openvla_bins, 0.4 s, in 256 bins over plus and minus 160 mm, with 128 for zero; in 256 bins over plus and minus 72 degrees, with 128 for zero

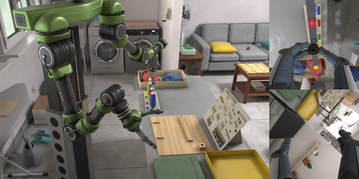R 89 163 1100, 84 33 43, 17 -91 37, 126, tips 0 -75 146, 12 74 147, -12 74 147. L 146 -167 2185, 1 89 45, -99 -6 14, 23, tips 0 20 145, 12 -20 146, -12 -20 146. Base. Camera 1932, 0 -89 -45

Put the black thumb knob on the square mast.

128 128 128 128 128 128 255 128 128 128 128 128 128 128 128 128 127 140 128 128 128 128 17 128 128 128 128 128 128 128 128 128 128 128 128
